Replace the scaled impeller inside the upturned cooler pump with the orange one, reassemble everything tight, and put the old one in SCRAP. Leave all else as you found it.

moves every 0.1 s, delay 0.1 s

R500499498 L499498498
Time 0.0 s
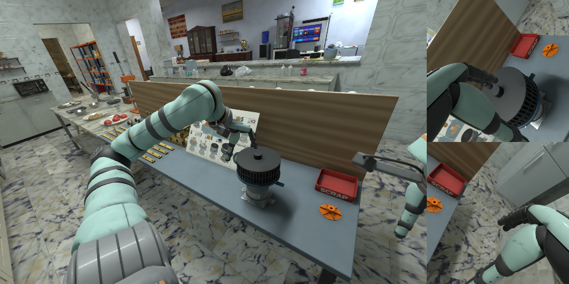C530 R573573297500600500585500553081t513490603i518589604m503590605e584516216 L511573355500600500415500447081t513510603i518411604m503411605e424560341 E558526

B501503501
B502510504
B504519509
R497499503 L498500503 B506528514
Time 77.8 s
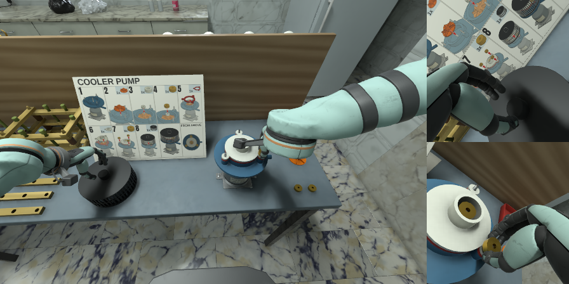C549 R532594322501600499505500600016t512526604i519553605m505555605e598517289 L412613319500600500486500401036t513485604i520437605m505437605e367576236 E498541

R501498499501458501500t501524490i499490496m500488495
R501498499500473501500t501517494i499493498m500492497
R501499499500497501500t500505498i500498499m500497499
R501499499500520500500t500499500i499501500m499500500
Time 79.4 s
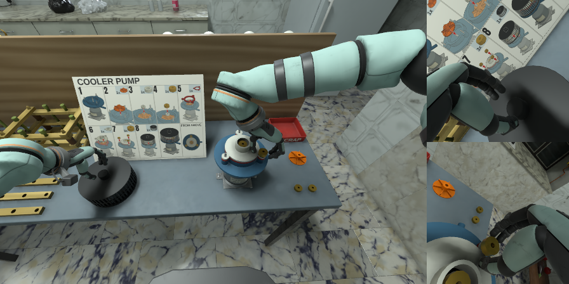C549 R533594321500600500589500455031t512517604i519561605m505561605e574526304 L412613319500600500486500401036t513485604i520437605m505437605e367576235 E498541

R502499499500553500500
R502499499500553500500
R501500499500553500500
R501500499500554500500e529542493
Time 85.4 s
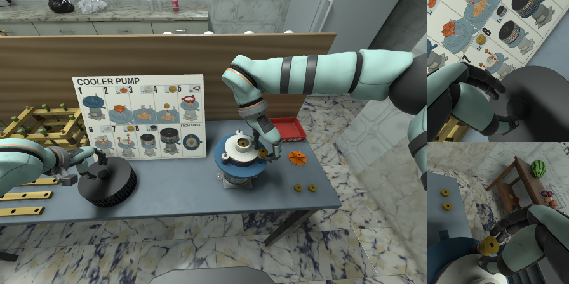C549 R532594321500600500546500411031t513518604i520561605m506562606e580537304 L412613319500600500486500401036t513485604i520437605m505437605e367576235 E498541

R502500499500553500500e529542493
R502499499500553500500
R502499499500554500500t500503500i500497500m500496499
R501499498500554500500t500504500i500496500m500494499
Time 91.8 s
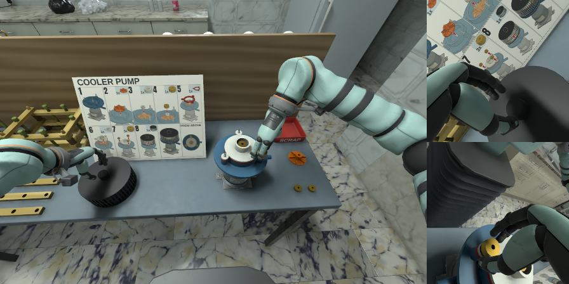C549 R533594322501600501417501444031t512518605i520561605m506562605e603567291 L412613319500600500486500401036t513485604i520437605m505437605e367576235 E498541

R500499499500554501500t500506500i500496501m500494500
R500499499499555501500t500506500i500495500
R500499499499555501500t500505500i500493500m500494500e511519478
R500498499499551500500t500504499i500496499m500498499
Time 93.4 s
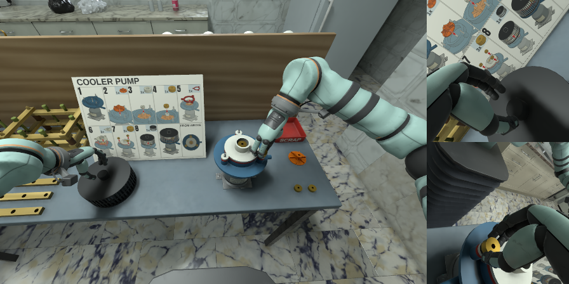C549 R533594322499600500439500421017t513524604i519554605m505553605e599561295 L412613319500600500487500401036t513485604i520437605m505437605e367576235 E498541

R500498497500446499500t502515495i499494498
R500497498500446499500t502518494i499493498m500495498
R500497498500445499500t502520493i499492498m500495498
R501498498501445499500t501523492i499490497m500493498
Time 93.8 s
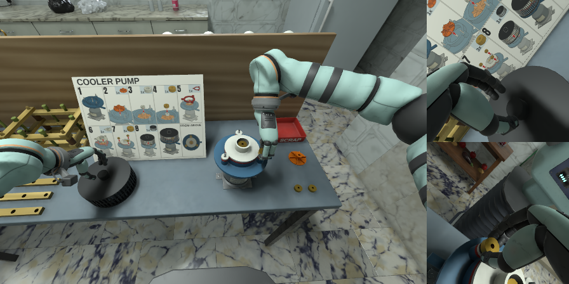C549 R532594321499600500517500402017t514524604i519554605m505553604e584543303 L412613319500600500487500401036t513485604i520437605m505437605e367576235 E498541

R501497498501446499500t501524491i499489496m500492497
R501497498501446499500t501523491
R502498498501445500500t500521493m500493497
R502497498500446500500t500519493i498490497m500494497e489475496
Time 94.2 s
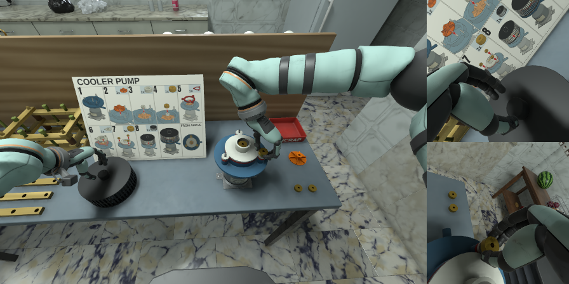C549 R533594321499600500585501447016t514525604i520554605m505553605e574528304 L412613319500600500486500401036t513485604i520437605m505437605e367576235 E498541

R501497499500446499500t500518494
R501497499501446499500t500516495i499492498m500495498
R501497499501446500500t500515495
R501497499500446500500e518488490
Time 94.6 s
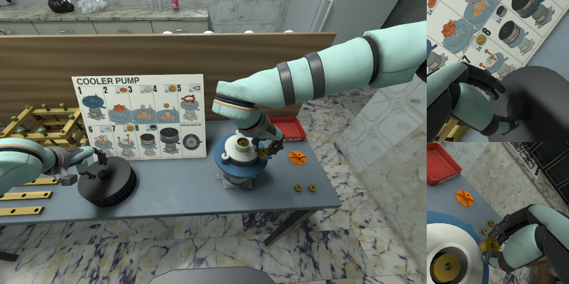C549 R533593321500600500596500528017t513525604i520555605m506554605e575518301 L412613319500600500486500401036t513485604i520437605m505437605e367576235 E498541

R501498499500447500500
R501499499500447500500
R501498499500447501500
R501498499500447501500t503516495i498491497m499492497
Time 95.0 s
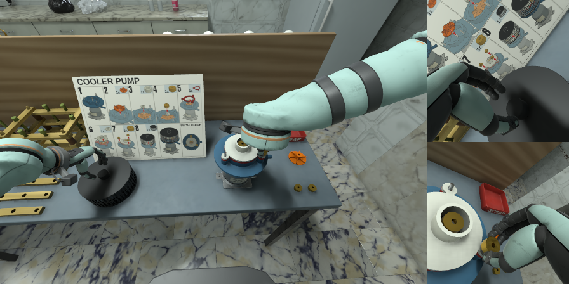C549 R533593321500600500544500590017t511526604i521555605m506555605e588515294 L412613319500600500486500401036t513485604i520437605m505437605e367576235 E498541

R501498499500447500500
R501498499500449500500
R500498499500459501500
R500498500500471501500t503517494i499490497m500492497
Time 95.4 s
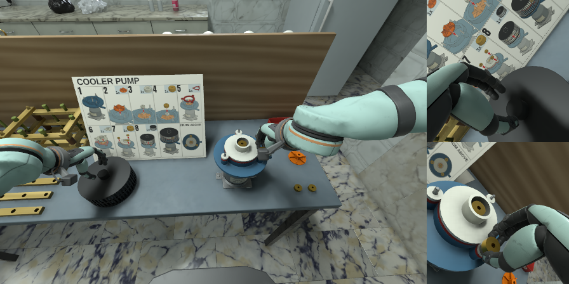C549 R532593321500600500472500596017t512526604i520555605m505554605e606519283 L412613319500600500486500401036t513485604i520437605m505437605e367576235 E498541

R500497500500485501500t503518494
hold
Ri498490497
hold
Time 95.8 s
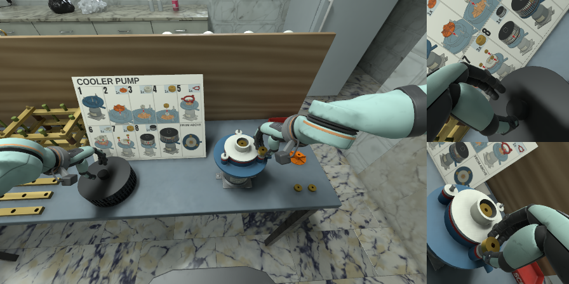C549 R533592322500600500459500591016t512525604i520555605m505554605e609520280 L412613319500600500486500401036t513485604i520437605m505437605e367576235 E498541

hold
R500494499 L510495500t500504500i500496500m500496500e503505508
R501490499500502500500 L522491501t500507500i500493500m500493500e505506517
R506488499500512500500 L536486502e508505529
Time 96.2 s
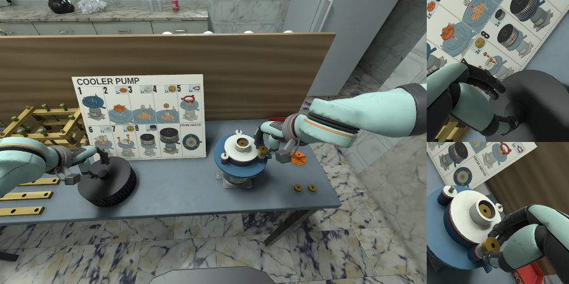C549 R533591322500600500460500592016t512526604i520555605m505554605e609519280 L417612320500600500487500401042t513488604i520433605m505433605e368578239 E498541

R514488500500524500500 L547481503e513505541
R527497503500537500500 L554479504e519505550
R537508505500547500500t503517494 L557478505e525504555
R538519505500552500500 L558478505e530500556
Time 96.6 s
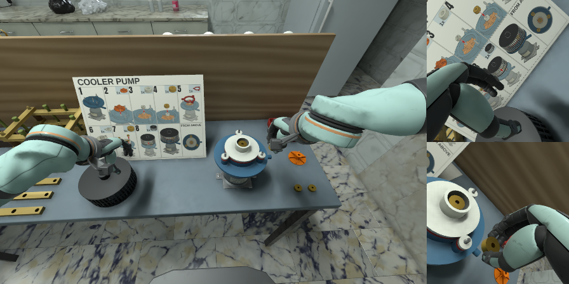C549 R545591324499600500522500597016t512525604i520555605m505554605e607517280 L443602322499600500487500401050t513492604i520430605m505430605e376580260 E498541

R535527504500553499500 L557478504e535495555
R533530503500553499500 L557478504e540491553
R533531503500553499500 L557477504e544486550
R533531503500554499500 L557477504e547482546
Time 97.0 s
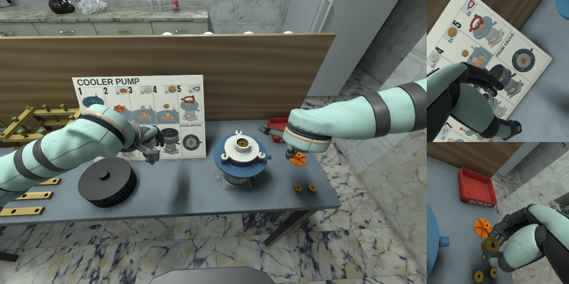C549 R558603325499600500580501559016t513526604i520555605m505554605e601523289 L465595324499600500487500401050t513492604i520430605m505430605e394575284 E498541

R532531503500554499500 L557477504e549480540
R532531502500553499500 L557478504e551478534
R532531502500553500500 L558479503e553478527
R532531503500552500500 L558483503e555484520
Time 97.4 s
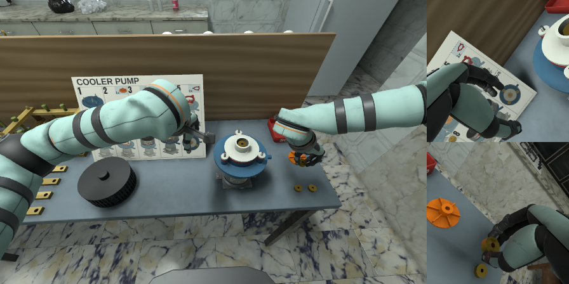C549 R572618327499600500598500481016t513526604i520555605m505554605e600536294 L490586326499600500487500401050t513492604i520430605m505430605e416564299 E498541

R530530503500551499500 L558487504e556489514
R522528501501545499500 L556493504e554495508
R513525501501536500500 L550499503e549500503
R506519500501520500500 L532507501
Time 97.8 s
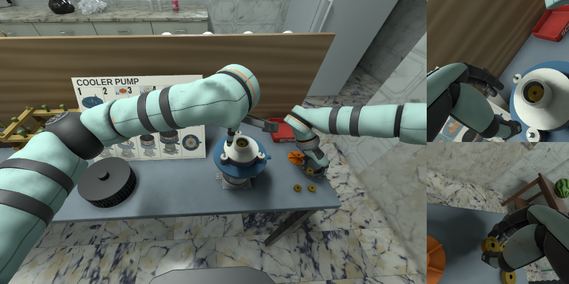C549 R582631328500600500563500423016t513526604i520555605m505554605e601550294 L515583328499600500487499401050t513492604i520430605m505430605e440560303 E498541

R500512499501506500500t502513496i499492498m500494498 L514512500
R498504499t501504499i500497499m500498499 L503507500
R498500499t500499500i500501500m500501500 L499501499
Rt500499500
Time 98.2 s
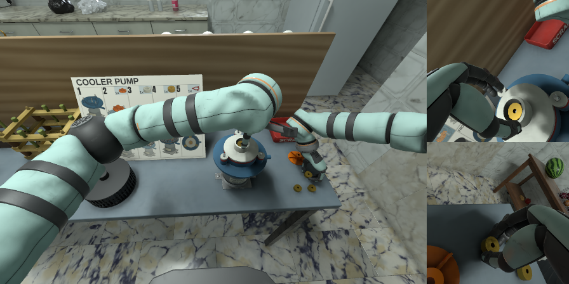C549 R583635328500600500559500419019t513524604i521556605m505554605e601553294 L519587328500600500487500401050t513492604i520430605m505430605e444562303 E498541

R500498499500500500500t500499500i500502500m500502500
Rt500498500i500503500m500503500 L499499499
Rt500494500i500506500m500507500
Rt500493500
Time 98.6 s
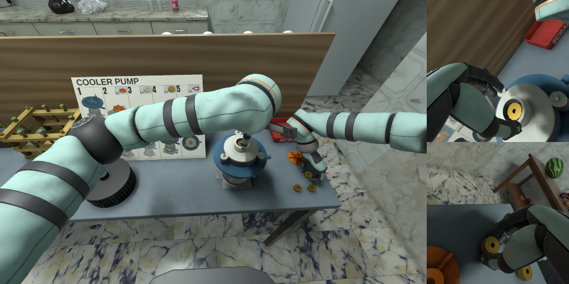C549 R583635328500600500559500419025t513521604i520559605m505558605e600553294 L519587328500600500486500401050t513492604i520430605m505430605e444563303 E498541

hold
R498498499m500502500 L498498498
R498498498 L497498498
hold
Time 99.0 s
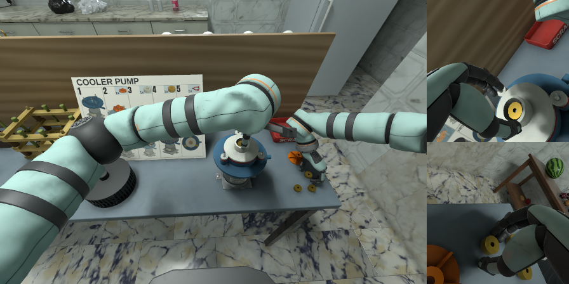C549 R583635328500600500559500419034t513516604i520563605m505563605e601553294 L519587328500600500486500401050t513492604i520430605m505430605e443563303 E498541

R499498499
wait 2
R499492499 L499504498
R499486499 L500510498
R499486498 L500510498
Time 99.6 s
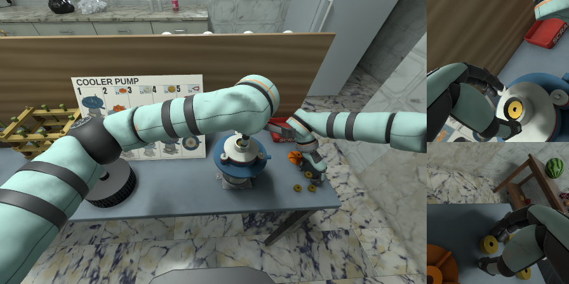C549 R582633328500600500559500419034t512516604i520563605m505563605e601551294 L519588328500600500486500401050t513492604i520430605m505430605e443564303 E498541

R499488498 L499509498t500496500i500503500m500503500
R499492499 L498508499t500494500i500505500m500505500
L499506499i500505500
R500498499 Lt500495500i500505500m500505500
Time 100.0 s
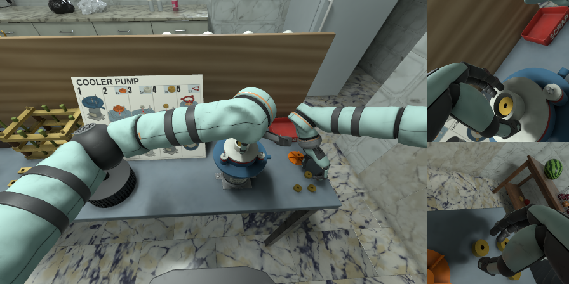C549 R582629328500600500559500419034t513516604i520563605m505563605e601549294 L519593328500600500486500401043t513488604i520433605m505433605e443567302 E498541

L499500499t500496500i500504500m500504500
Lt500495500i499503500
Lt501482497i499508499m500507498
Lt502470492i498514497m500513496
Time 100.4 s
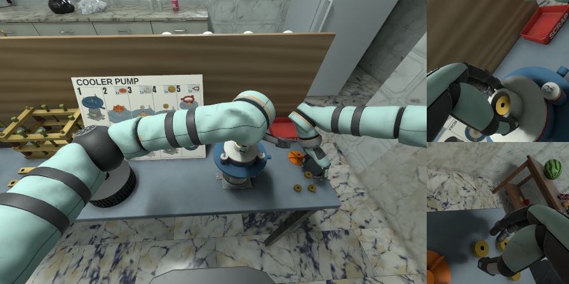C549 R583629328500600500559500419034t513516604i520563605m505563605e602549294 L519594328500600500486500401036t513485604i520436605m505436605e443567302 E498541

Lt503468489i498516496m500515495
Lt503469490i498518496m500516495
L499498499t502473492i499516497m500514496
Lt502478494i499513498m500512497
R499498499 Lt501483496i499510498m500508498
L499495499t501489498i499506499m500505499
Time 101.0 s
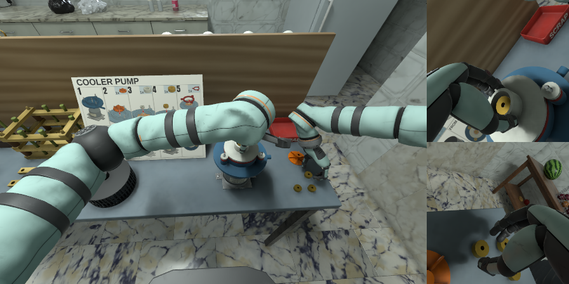C549 R582629328500600500559500419034t513516604i520563605m505563605e602549294 L519594328500600500486500401034t513484605i521437606m505437605e443567302 E498541

L499489499t500492499i499505499m500504499
L499485498t500494499i499504499m500503499
L499485498t500495499i499503499m500502499
L499488499t500493499
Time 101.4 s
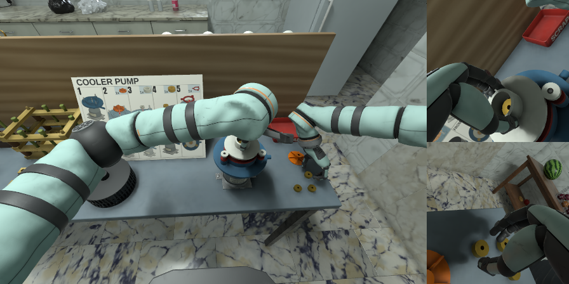C549 R582629328500600500559500419034t513516604i520563605m505563605e601549293 L519589328500600500486500401036t513486605i520437605m505437605e443564303 E498541

Lt501489498i499505499m500504499
Lt501482496i499509499m500508498
Lt502475493i499513498m500512497
Lt502475493
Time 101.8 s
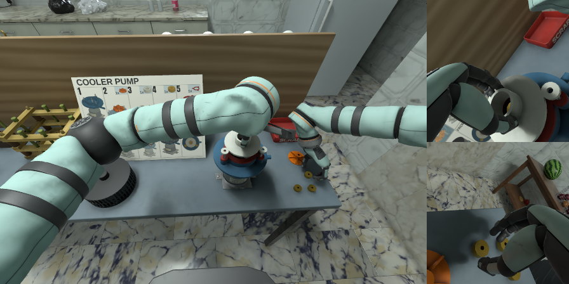C549 R582629328500600500559500419034t513516604i520563605m505563605e602549293 L519588328500600500486500401035t513484604i520437605m505437605e443563303 E498541

L499498498t502477494
R498497499500502500500 L498497498t502481496i499511498m500509498
R493489499500510500500 L491492498t501484497i499509498m500507498
R487480499500520500500 L482488497t501488498i499507499m500505499e485499500
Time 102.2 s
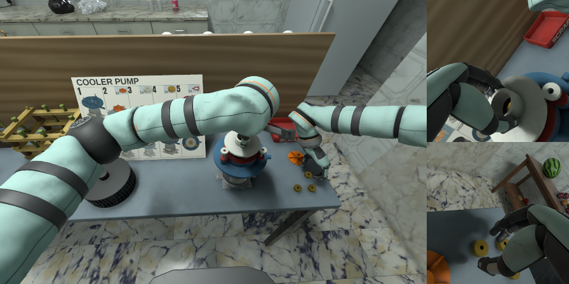C549 R581628328500600500553500415034t513516604i520563605m505563605e601549294 L517587328500600500486500401035t513484604i521437605m505437605e441562303 E498541

R479468499500533500500 L464491495t501491499i499505499m500504499e468503499
R472457499500545500500 L448496492t501493499i499504499m500503499e451505496
R468453498500551500500 L439499492t501493499i499503499m500502499e443506491
R467451498500553500500 L436499492t501491498i499504499m500503499e441507484
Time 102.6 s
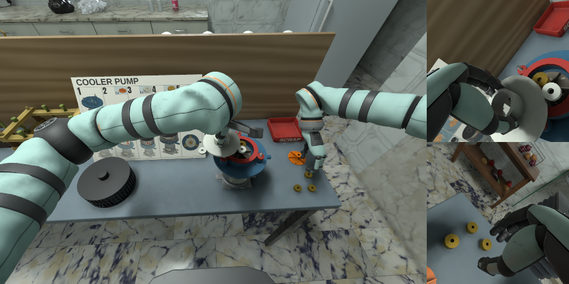C549 R569609328501600501483501401034t513516604i520563605m505563605e604547291 L494585325501600500486500401036t513485605i520437605m505437605e422563301 E498541

R466452498499553501500 L437503491t501487498i499506500m500505499e442512477
R465454499500554501500 L439510491t502481496i499510499m500509498e444518470
R459460499500554501500 L445524493t502476494i499513498m500511497e451529464
R452468499500553501500 L453537494t502478494e461538460
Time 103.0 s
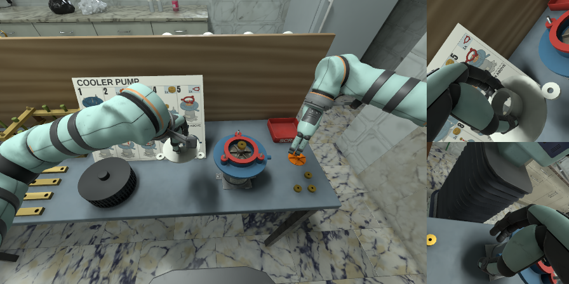C549 R554592328501600501422502437034t513516604i520563605m505563605e611550286 L471591323501600500486500401035t513484604i521437606m505437605e398572288 E498541

R447479499500554501500e506509494 L464549495t502481496i498510498m499509498
R444488499500554502500 L475556497t502484497i498509498m499507498
R443494499500553502500 L483558497t501487498i499507499m500506499
R446498498501550502500 L487556497t501490498i500506499m500504499
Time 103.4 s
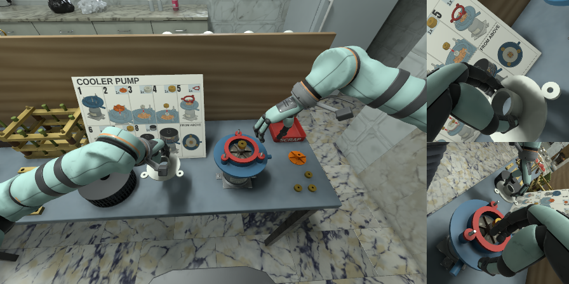C549 R531586328503600499401503513034t513516604i520563605m505563605e611552285 L459614322500600500486500401035t513485605i520437606m505437605e389589271 E498541

R460506498502540502500e485511513 L491547498t501492499i500505499m500503499
R475514498502528502500t500503500i500497500m500498500e480547510 L495535499t501494499i499504499m500502499
R488516499501516502500t500508500i500492500m500492500e483556504 L498523499t501492499m500503499
R498515500t500506500i500495500m500495500e492534498 L500514499
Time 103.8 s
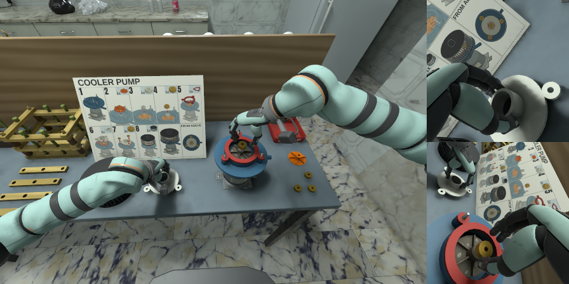C549 R519592328500600500417500556026t513520604i520558606m505558605e604567290 L457632321500600500486500401036t514485605i520436605m505437605e388597262 E498541

R500508499t501512497i499494498m500494498 L501506499t500497500i500502500m500501500
Rt500499500i500496500m500497500 L501501499t500501500i501500500m500499500
Ri500496500m500496500 Lt500501500i501499500
R499499499t501504500i500499500m500499500 Lt500502500i500498500m500498500
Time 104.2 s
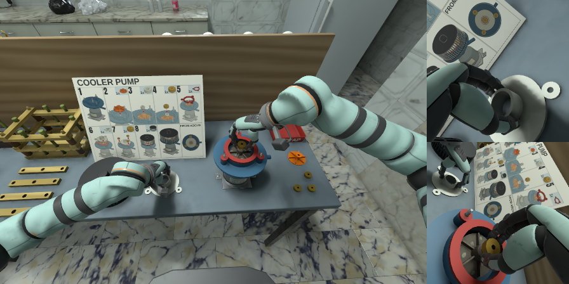C549 R519594329500600500417500556021t512521604i520554605m505555605e604570289 L457634322500600500487500401039t513487605i521435605m505436605e388597262 E498541

Rt502518495i499494498m500493497 Lt500502500i500497500m500497500
Rt503529488i498489495m499488494 Lt500505500i500495500m500495500
Rt504531487i498487495m499487494 Li500495500m500494500
Rt504531487i498486495m499485494 Li499496500
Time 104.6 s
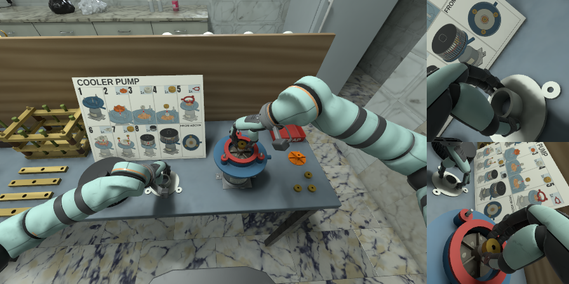C549 R519594328500600500417500556017t512525604i520553604m505554604e604570289 L457634322500600500487500401047t513491605i521431605m505431605e388598261 E498541

Lt499502500
Ri497486495
Rt505530486m500485493 L500499499
L501499500
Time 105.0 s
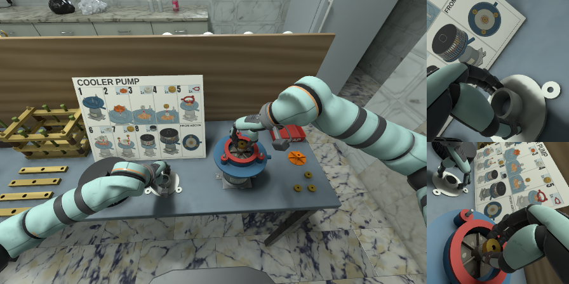C549 R519594328500600500417500556016t512524604i520553605m504554605e604570289 L457634322500600500487500401051t513492605i520429605m505429605e388598262 E498541

hold
hold
hold
R499499500500489500500 L500492499
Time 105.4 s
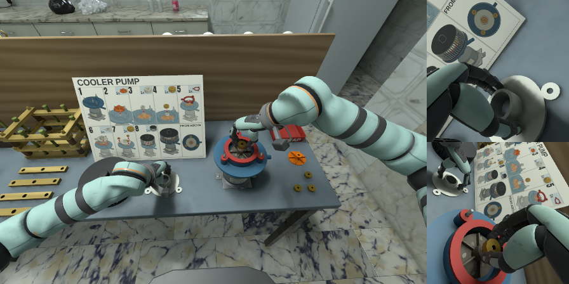C549 R519594328500600500415500553016t512525604i520553605m504553605e604570289 L457634322500600500487500401051t513492605i520429605m505429605e389598262 E498541

R499499500500475500500t504531485i498485494 L500485499
R499499499500462500500 L500483499
R499499499500451500500 L499485499
R499499499500446500500 L499490499
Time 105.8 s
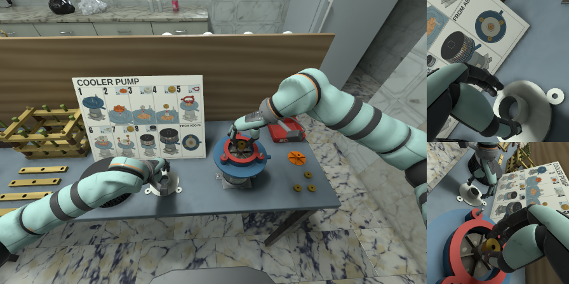C549 R519594328500600500400500494015t514525604i520552605m503553605e601568292 L457627322500600500486500401051t513492605i520429605m505429605e388595264 E498541

R498499499500446500500
R498499499500445500500
R498499499501445500500
R498499498501445500500
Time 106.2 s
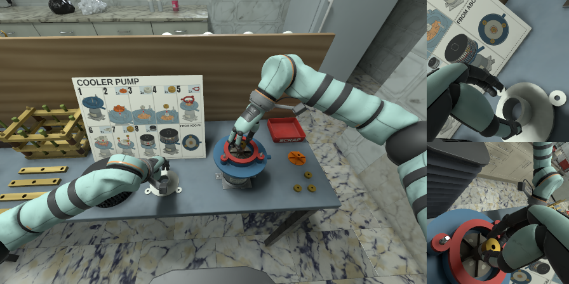C549 R519594329500600500430500429015t514525604i521552604m504553604e589557301 L457627322500600500487500401051t513492605i520429605m505429605e388595264 E498541

R498499498500445499500t500530485
R498499498500446499500
R498498498501446499500
R498498498501445500500t500532485
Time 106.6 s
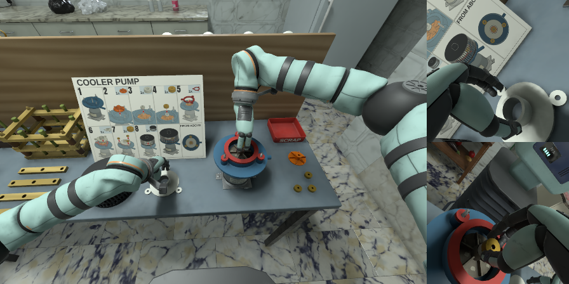C549 R519594328500600500505500400015t514525604i521552604m504553604e571542307 L457627321500600500487500401051t513492605i520429605m505429605e388595263 E498541

R498498498500445500500t500533484i497485494m501485493
R498498497500445499500
R498498497501445499500t499530486i497486495m501486493
R499499498501445499500t498524490i497489496m500489495
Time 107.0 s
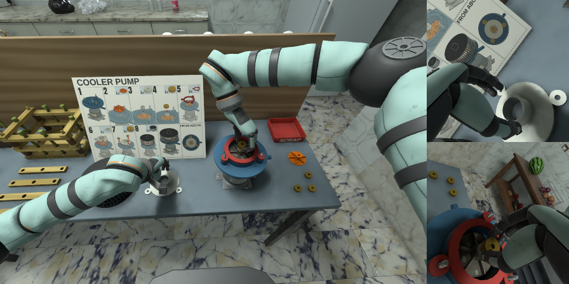C549 R519594328500600500583501445016t513525604i521554605m506554605e558528306 L457627321500600500487500401051t513492605i520429605m505429605e388595264 E498541

R500499498500445500500t497519493i497491497m500491496e492481495
R499499498500445500500t498515495i497492497m499493497
R500499498500446500500t498513496i498493498m500493498
R500498498500446500500i498490497m500492497
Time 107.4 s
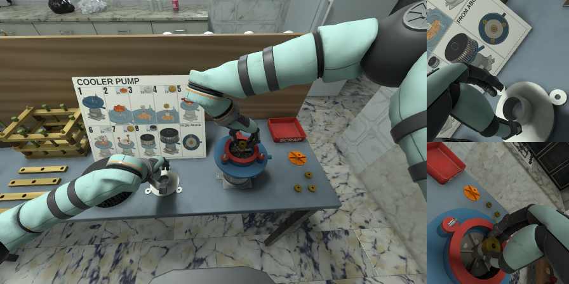C549 R519594329500600500599500514017t511525604i520555605m505555605e558519303 L457627321500600500486500401051t513492605i520429605m505429605e388595264 E498541

R500498497500445500500t500518494i498488497m500489496e522487493
R500498497500445500500t501523491i498487495m499487494
R500498498500445500500t502524490i497486495m499486494
R501499498500445500500t503523491
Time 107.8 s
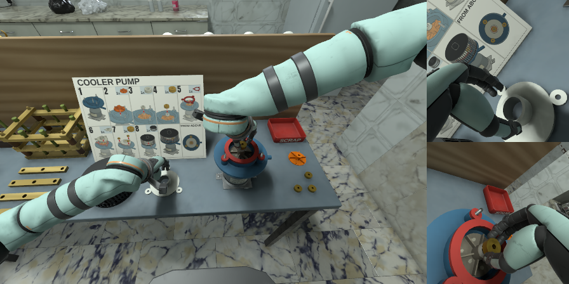C549 R519594329500600500555500583016t509526603i520553605m505555605e570514300 L457627321500600500486500401051t513492605i520429605m505429605e388595264 E498541

R501498498500446500500i498488496
R501498498500446500500i498488496
R501498499500447500500t504522491i498489496m500487494
R501498499500457500500t504521492i498491496m500489495
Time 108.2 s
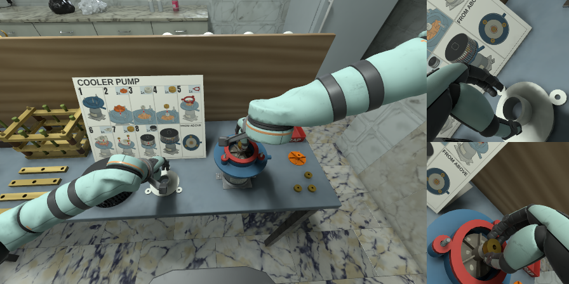C549 R519594328501600500478500597016t509525604i520552605m505555605e589516294 L457627322500600500486500401051t513492605i520429605m505429605e388595264 E498541

R501498499500471501500t503515495i498493498m500491497
R500498499500495501500t501505499i499497499m500497499
R500498499500518500500t499500500i500500501m500501500
R500499499500536500500t499499500i500501500m500501500
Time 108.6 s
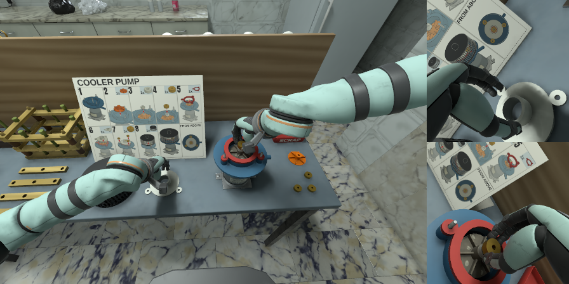C549 R519594328500600500474500597019t509523604i520554605m505556605e592517292 L457627322500600500487500401051t513492605i520429605m505429605e388595264 E498541

R500499499500548500500t500499500m500502500
R500499499500553500500t501498500i500502500m500502500
R500498499500555499500t501495500i500505500m500505500
R500498499500555499500t502495500i500507500m500505500
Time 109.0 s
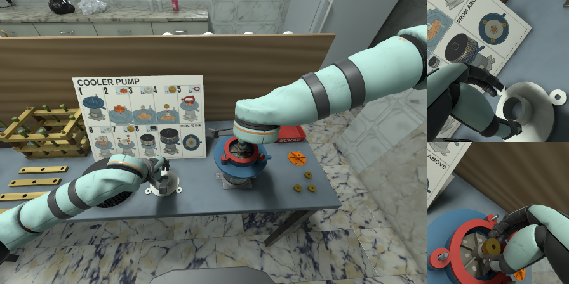C549 R519594329499600499543501590024t509521604i520557605m505559605e575515299 L457627322500600500487500401051t513492605i520429605m505429605e388595264 E498541

R500498498501554499500t502496500i500505500m500503500
R500499498500554499500t502498500i500502500
R500499499500554500500t502499500
R501499499500554500500
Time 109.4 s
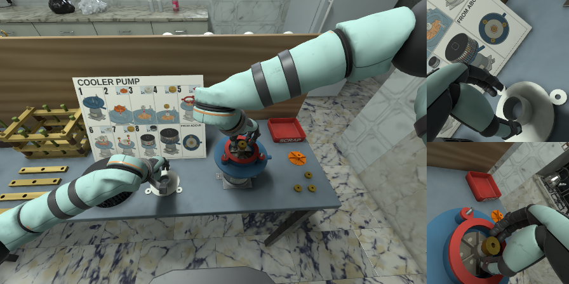C549 R519594329500600500596500529031t512517604i520561605m505562605e560518303 L457627322500600500487500401051t513492605i520429605m505429605e389595264 E498541

R501499499500554500500e488520509
R501499499500553500500
R501499499500553500500
R502499499500553500500
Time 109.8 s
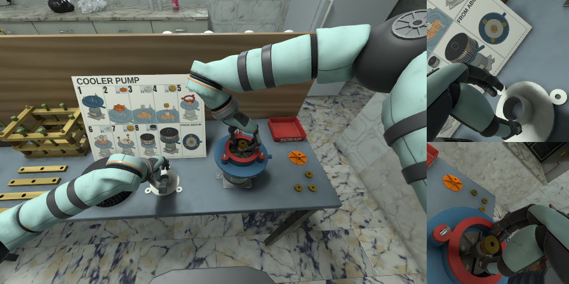C549 R519593328500600500585500448032t512517604i520561605m505562605e557526306 L457627321500600500487500401051t513492605i520429605m505429605e388595264 E498541

R502499499500553500500
R502499499500553500500e524534505
R501499499500553500500
R502500499500554500500
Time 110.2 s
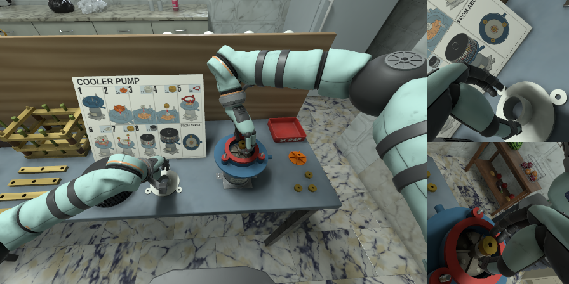C549 R519593328500600500520500402032t512517604i520561605m505562605e568540308 L457627321500600500486500401051t513492605i520429605m505429605e388595264 E498541

R502500498500554500500
R501499499501554500500
R501499499501554500500t500502500i500498500m500497500
R501499498500554501500t500504500i500495500m500495500
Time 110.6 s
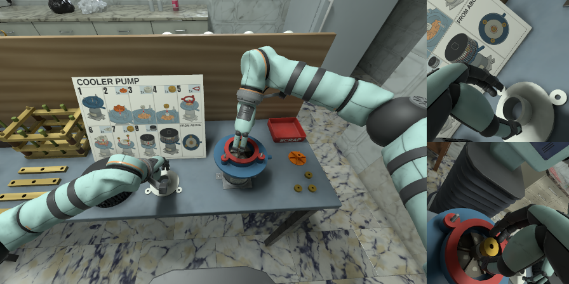C549 R519594328501600500441501419031t512518604i520561605m505561605e585556303 L457627321500600500486500401051t513492605i520429605m505429605e388595264 E498541

R500498498500552501500m500495500
R500498499500542501500t500503500i500495500m500495500
R500498499500530501500t500503500i500496500m500495500
R499499499500516501500t500501500
